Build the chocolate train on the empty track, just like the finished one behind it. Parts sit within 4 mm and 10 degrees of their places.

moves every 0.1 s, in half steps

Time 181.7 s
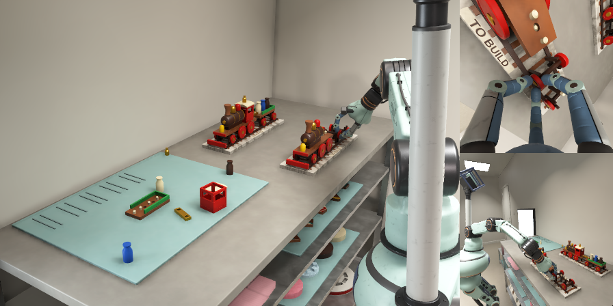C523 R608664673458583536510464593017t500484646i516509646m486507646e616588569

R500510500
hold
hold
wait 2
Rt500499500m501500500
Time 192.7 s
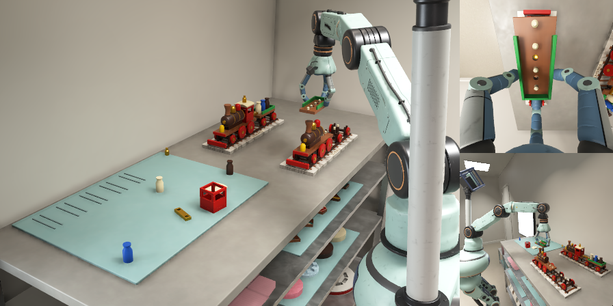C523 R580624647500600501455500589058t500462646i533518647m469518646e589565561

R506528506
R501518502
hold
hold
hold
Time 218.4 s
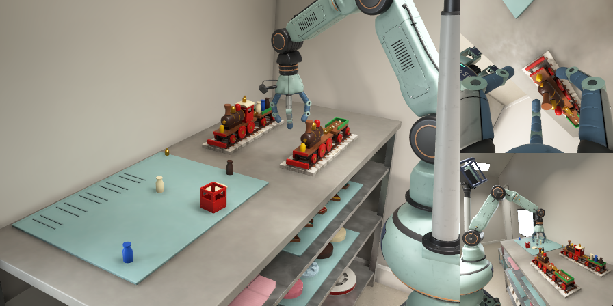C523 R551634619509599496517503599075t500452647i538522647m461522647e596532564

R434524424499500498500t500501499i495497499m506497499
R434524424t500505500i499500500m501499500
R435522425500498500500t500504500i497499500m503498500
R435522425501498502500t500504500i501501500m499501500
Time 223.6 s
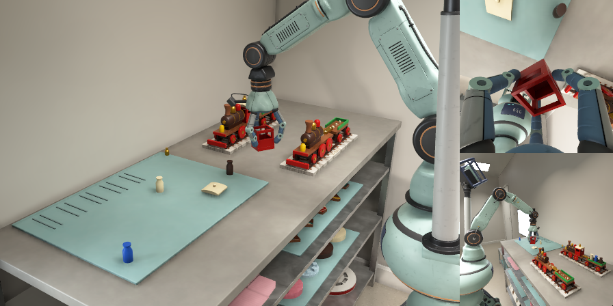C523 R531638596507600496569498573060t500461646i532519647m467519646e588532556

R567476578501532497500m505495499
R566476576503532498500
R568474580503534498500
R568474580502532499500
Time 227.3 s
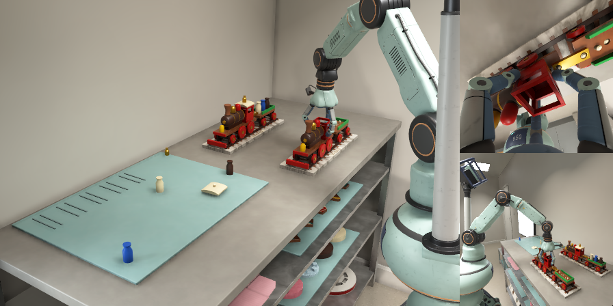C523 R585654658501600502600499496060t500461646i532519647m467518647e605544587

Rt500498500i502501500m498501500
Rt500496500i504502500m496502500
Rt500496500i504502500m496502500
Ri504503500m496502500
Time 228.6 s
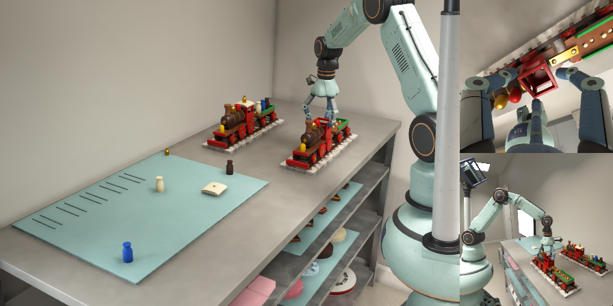C523 R585642658501600503600499496072t500456646i538522647m462522647e606539582

R486404490497498499500t500499500i501500500m499501500
R468420475497494499500
R450448461496492498500t500499500
R434482447493488497500t500499500
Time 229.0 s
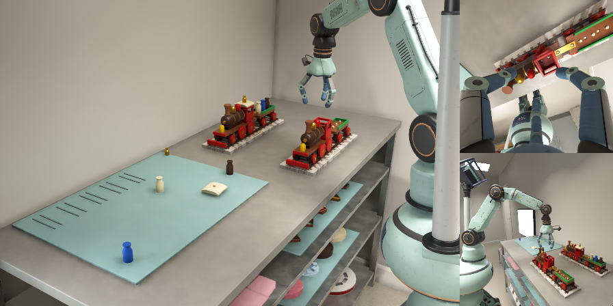C523 R579625652502600501600498499073t500455646i539522647m461522647e606534575

R423512437493486497500
R421528434493486497500
R421534434494484499500
R422538435494484499500
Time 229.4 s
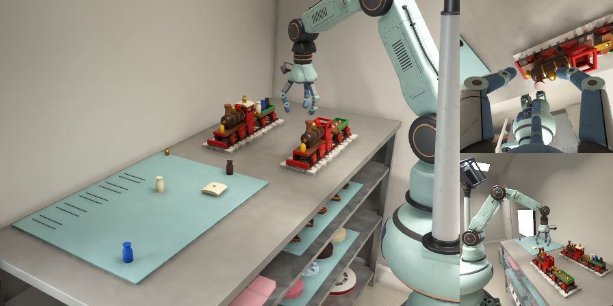C523 R561630638504600497599496511074t500455646i539522647m461522647e599534570

R423536437496484498500
R422536435497484499500
R424536434498484501500
R422536435498484501500
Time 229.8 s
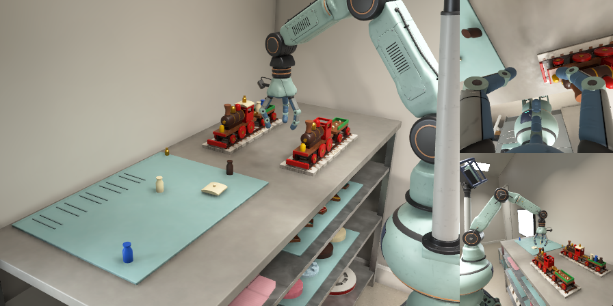C523 R544638623506600496597495523074t500455646i539522647m461522647e591536567

R422536435498484501500
R422536435500484500500
R423536437501484502500
R422536435501486502500
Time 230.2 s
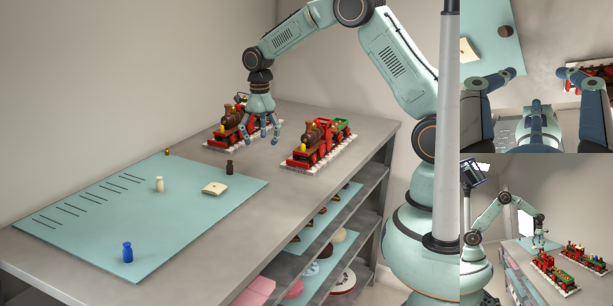C523 R527646609507600497593495535074t500455646i539522647m461522647e581540564

R424536434499486503500
R424536434500486504500
R422536435503486505500
R422534435503488505500
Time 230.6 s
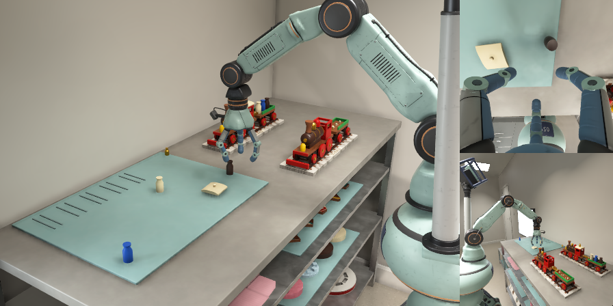C523 R510654595505600499589496545074t500455646i539522647m461522647e571546560

R425534436501488506500
R431532442501488506500
R442528452501492506500
R460526466501494506500
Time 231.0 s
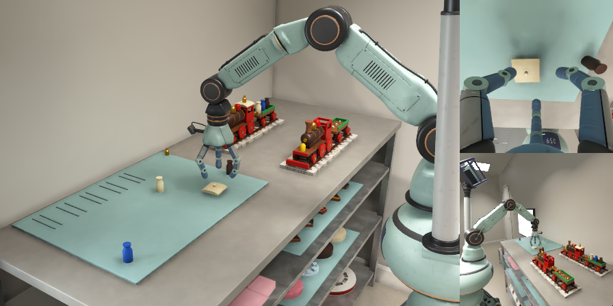C523 R494661582501600501585498552074t500455646i539522647m461522647e563553555

R481522484
R494514494
hold
R500500500
hold
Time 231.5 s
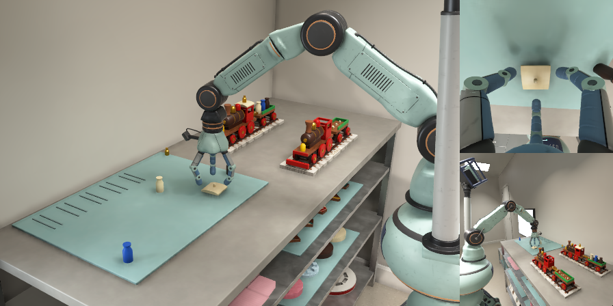C523 R492664580500600501585500553074t500455646i539522647m461522647e561555554

hold
R497508499
R497516499
R499524498
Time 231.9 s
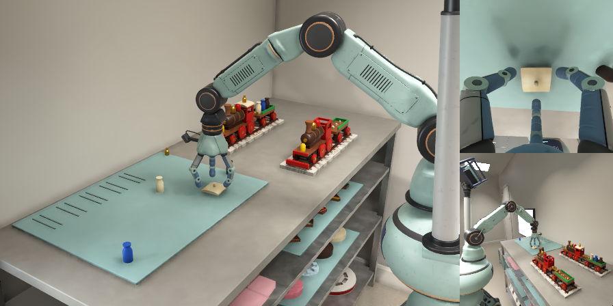C523 R491667580500600501585500553074t500455646i539522647m461522647e560556554

R500528500t500505500i495498500m504497500
R500526500
R500518500t500505500i495498500m504497500
R502510499t500505500i495497500m505498500
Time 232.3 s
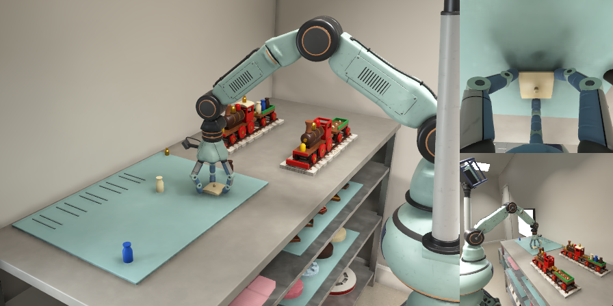C523 R491671579500600501585500553066t500459647i535521647m464520647e558559555

Rt500502499i497497499m504498499
Rt500505499i493495498m508496498
Rt500505499
Rt500506499
Rm506497499
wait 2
R501488502
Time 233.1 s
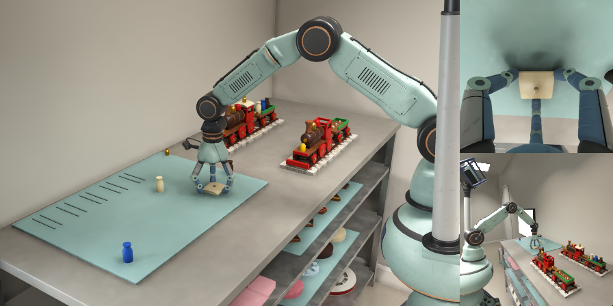C523 R492672579500600501585500553064t500459646i534520646m466520646e558559555

R503472505
R518460517499500498500
R536454532498498497500
R556456548497498495500
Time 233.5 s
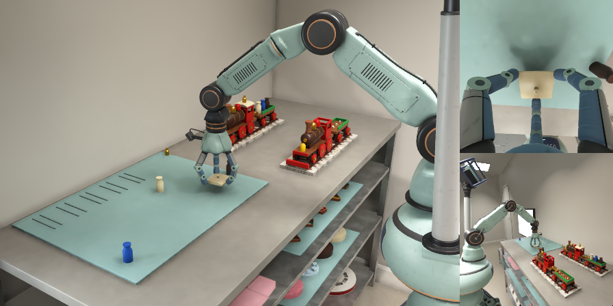C523 R496664583501600500584499554064t500459646i534520646m466520646e563554556

R566460558497500495500
R572462563497500495500
R573462565497500495500
R572462563497502495500
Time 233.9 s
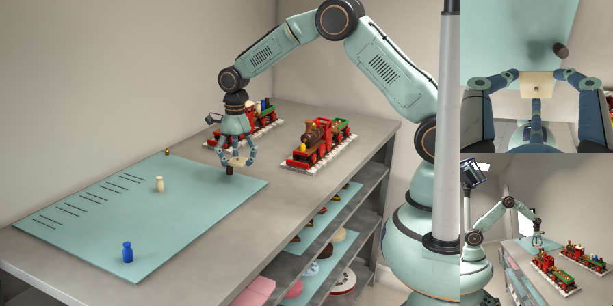C523 R511655597504600498584498554064t500459646i534520646m466520646e572546561

R571464562497502495500
R572462563498502497500
R572462563498502497500
R571462562499504498500
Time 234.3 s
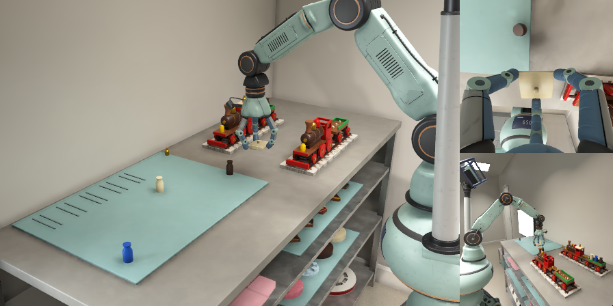C523 R528647610506600495585497553064t500459646i534520646m466520646e581541565

R571464562
R571464562500504500500i494495498m505496499
R575462564
R572462563500502500500
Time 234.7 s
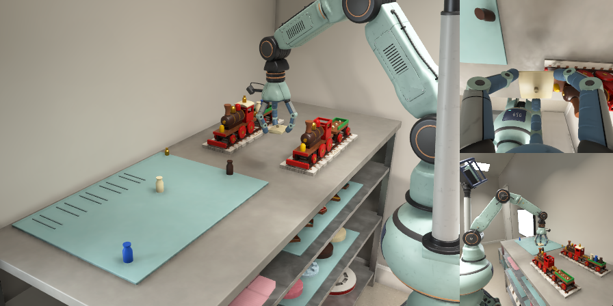C523 R544639624506600495586498550064t500459646i534520646m465519646e590537569

R571462562500504500500
R571462562501504502500
R571462562504504502500
R574462562504502502500
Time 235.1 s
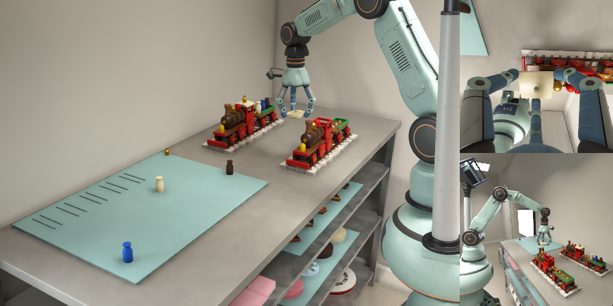C523 R560630638504600495588499548064t500459646i534520646m465519646e598535572

R574462562504502502500
R572468563504502502500
R571476562506502501500
R565502556506502501500
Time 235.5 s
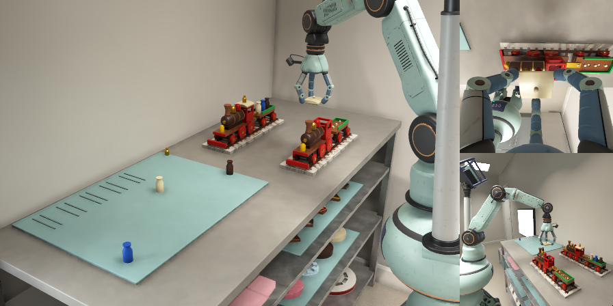C523 R576623652501600498589500546064t500459646i534520646m465519646e605535576

R554530544506500501500
R533554531
R517564516
R506556506
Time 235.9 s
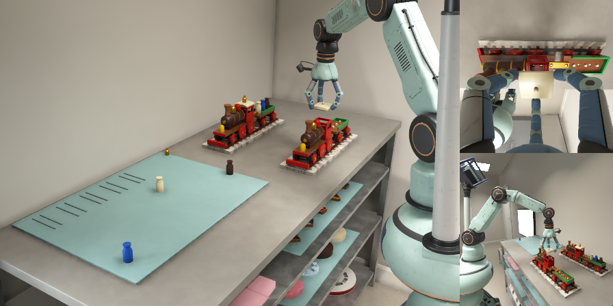C523 R584633659501600500589499546064t500459646i534520646m465519646e607539582

R503536501
R502518499
hold
hold
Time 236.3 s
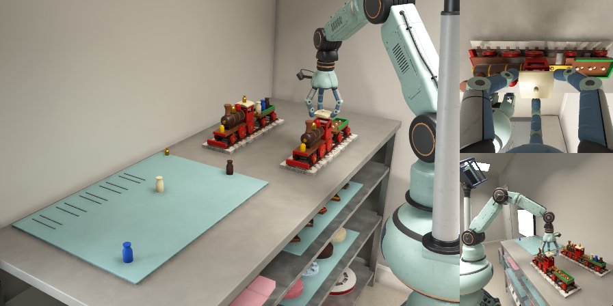C523 R585639659501600501589499546064t500459646i534520646m465519646e606540583

hold
hold
R498508501501500502500
R497518502499500503500
R497522502
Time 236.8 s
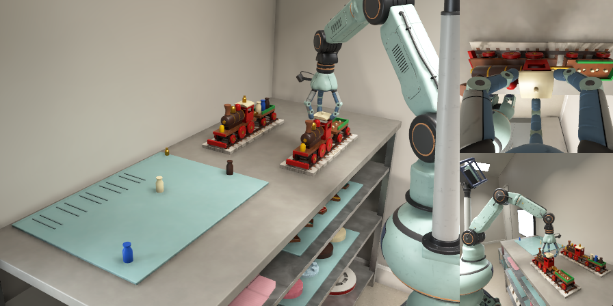C523 R584641660500600500589500546064t500459646i534520646m465519646e606541584

R498518501
R500512500
hold
Ri495494499m506497499
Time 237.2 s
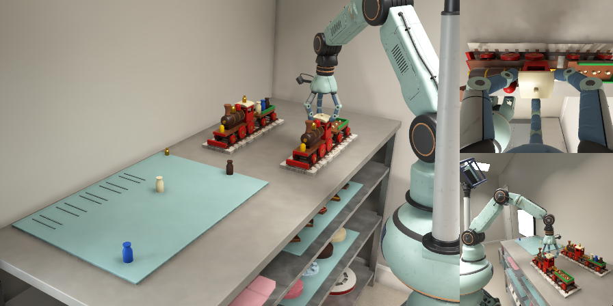C523 R584643660499600501589500546064t500459646i534520646m466519646e606542585

hold
hold
R500496500
R500488500
R500484500
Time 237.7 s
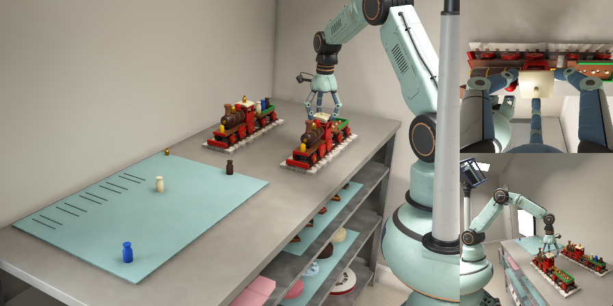C523 R584641660500600500589500546064t500459646i535519646m466519646e606541585

R500482500
R500488500
hold
hold
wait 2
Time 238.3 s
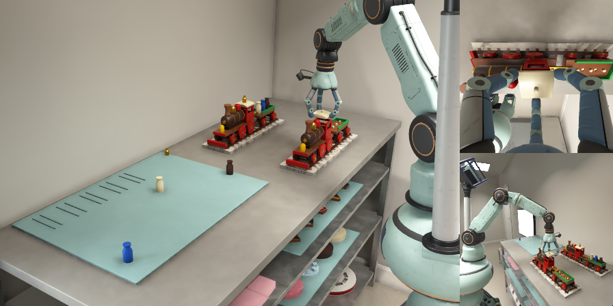C523 R584639660500600500589500546064t500459646i535519646m466519646e606541584

R502502499
R502506499499500498500
R502510499
R502510499501500497500
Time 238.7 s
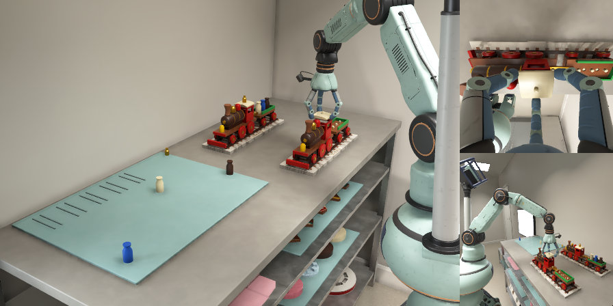C523 R585641660501600500589499546064t500459646i535519646m466519646e606541584

R503510498i493495499m504497499
R502512499
R500512500
R500510500
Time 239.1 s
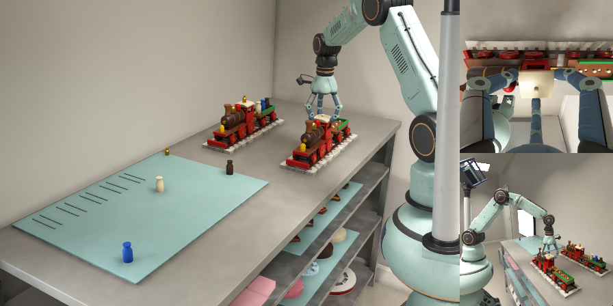C523 R585643659501600500589499546064t500459646i535520646m466519646e606542585

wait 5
Rt500504499i496497499m502498499
Rt500501500i499499500m501500500
Rt500498500i502501500m499501500
Rt500496500i503502500m497502500
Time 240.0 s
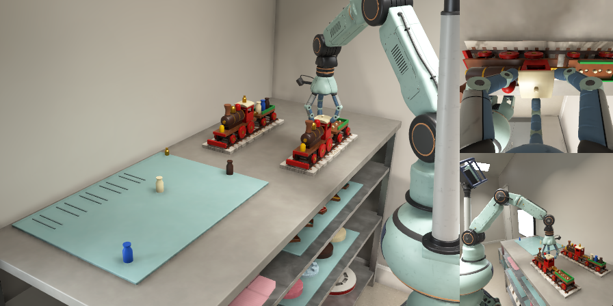C523 R585644659501600500589499546066t500458646i536520646m465519646e606542585

Rt500496500i504502500m496502500
hold
Rm497502500
hold
hold
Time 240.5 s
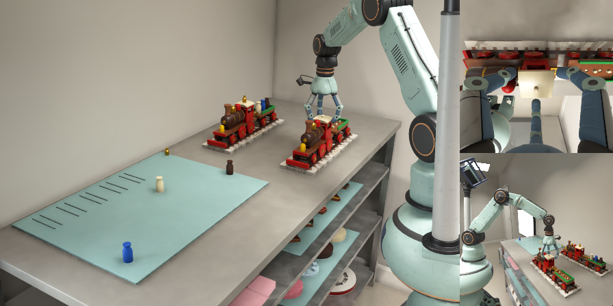C523 R585644659501600500589499546074t500455646i539522646m461522646e606542585

hold
R499486498
R497470499500498500500t500506500i495497500m505497500
R485456498500494500500t500512500i490494500m510494500
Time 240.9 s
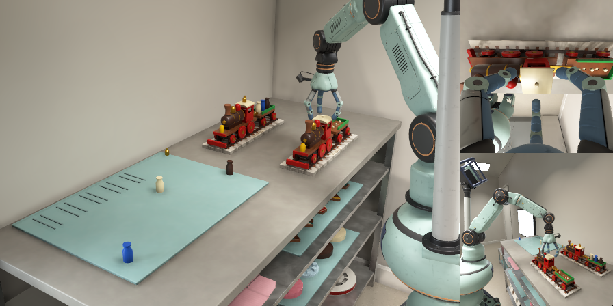C523 R584639659501600500588499547070t500457647i538521647m463521646e606541584

R470452497501490502500t500512500i489494500m510494500
R444466493505484504500t500512500i489494500m510495500
R421488490509478506500t500512500i489494500m510495500
R407502490509472506500t500512500i490494500m510495500
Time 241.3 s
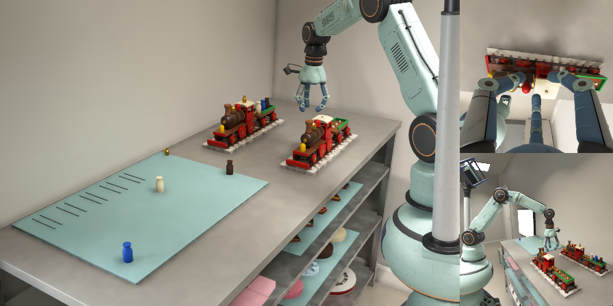C523 R570633658498600505581499559040t500473647i524514647m475515646e603539580

R399506490510470508500t500505500i495498500m509495500
R397510489511470510500t500504500i495498500m504498500
R398508488511470510500t500501500i498499500m501500500
R396508487511472510500t500505498i494496498m504498498
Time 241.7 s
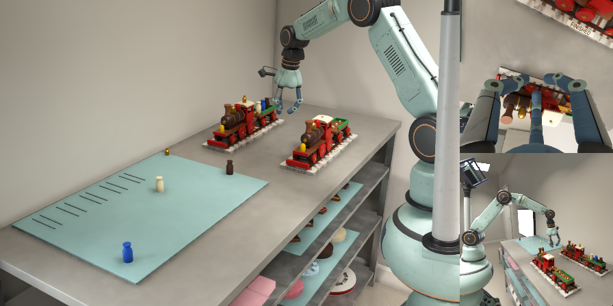C523 R547635655490599511565498576028t500478647i519511647m481512646e596541579

R396508487514472510500t500501500i499499500m500499500
R398508488514472510500t500503499i496498498m504497499
R401508489512474511500t500504499i495497498m505497498
R398508491512474511500t500499501i501500501m499501501
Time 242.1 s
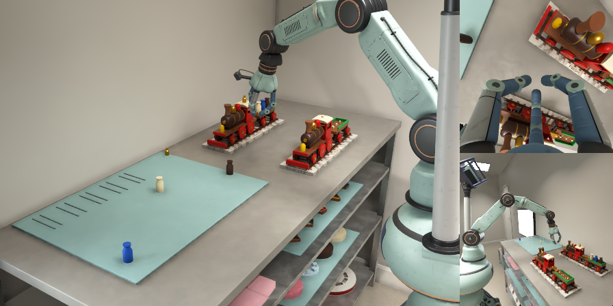C523 R524637653480596517548494587018t500483645i514508645m485509645e588545578

R398510491514476510500m498501501
R397508489515476512500
R398508488515476512500
R399508490516478514500i501501500
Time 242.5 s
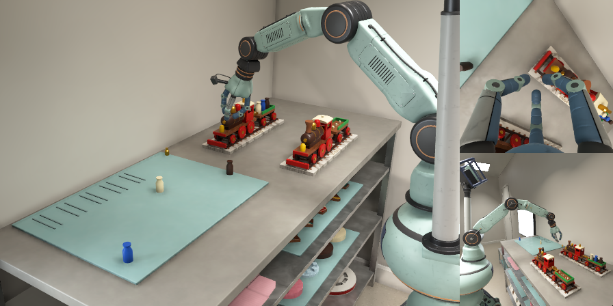C523 R501639651469592523532488594024t500480647i518510647m482510646e579552578

R398508491516478514500
R399508490516478514500
R398508488517478516500
R397506489518480514500
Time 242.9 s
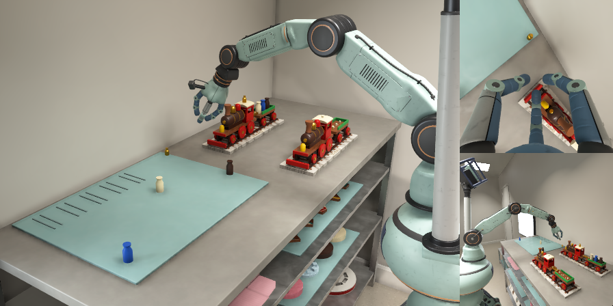C523 R478640648456585527518479596025t500479647i518510647m482510646e570561577

R400508491518482514500
R403512492518482517500
R409518490517484516500
R433540495513490513500
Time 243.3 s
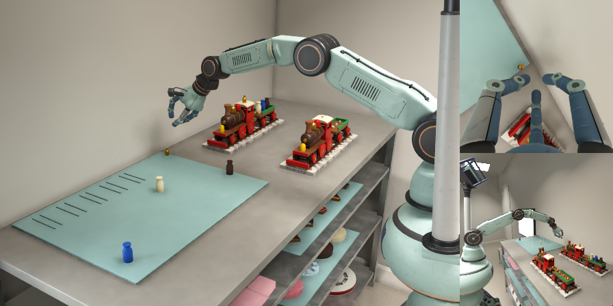C523 R457643646444577531509468594025t500479647i518510647m482510646e562573577

R458564498508494509500
R482578502505496504500
R494576501
R500560500501500502500
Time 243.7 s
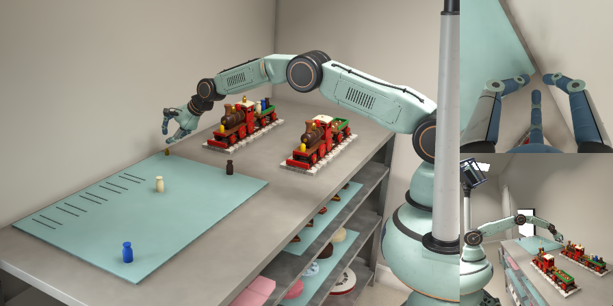C523 R453659646441574532507466594025t500479647i518510647m482510646e558585578

R501540502
R501520502
hold
hold
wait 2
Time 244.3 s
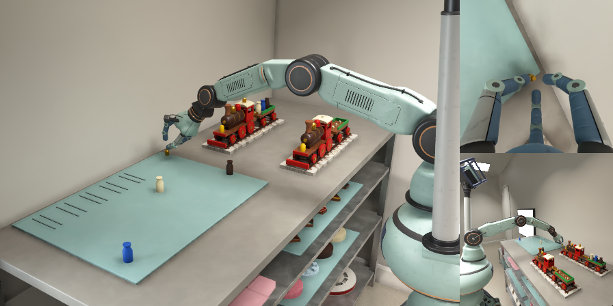C523 R453663646441574532508466594025t500479647i518510647m482510646e557587578

R493504504
R485512507
R482522509
R480524510t500506500i495497500m504498501
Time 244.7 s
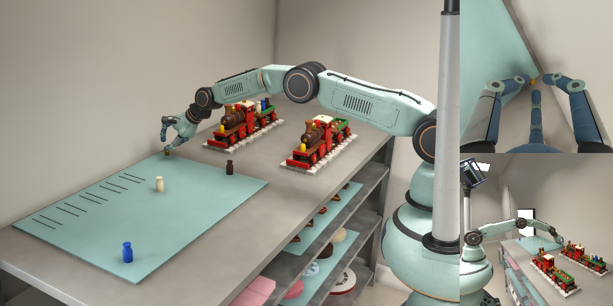C523 R451665648441574532508466594025t500479647i518510647m482510646e556594579

R485524507
R493522504t500506500m504498500
R498512501t500502499i499499499m502499499
Rt500503498i497498498m504497498
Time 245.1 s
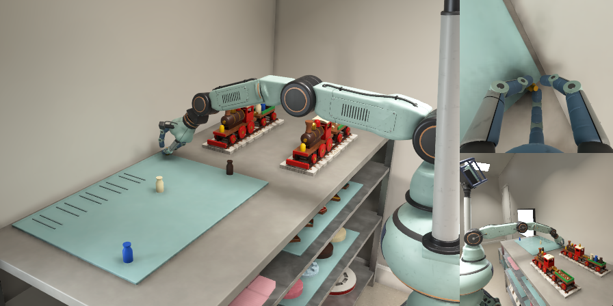C523 R449669649441574532508466594016t500485647i514508647m486510647e555602580

hold
Ri497499499m504496498
Rt500503499m503496498
hold
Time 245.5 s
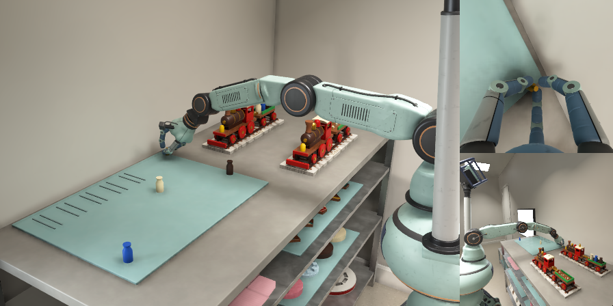C523 R449669648441574532508466594013t500485646i511506645m486509647e555602580

hold
hold
hold
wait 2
R500486500
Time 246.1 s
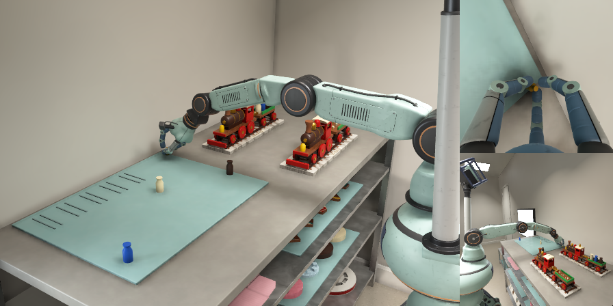C523 R449669648441574532508466594013t500485646i510506645m486509647e555602580

R500470500
R500450500m502495499
R502432499
R504412500
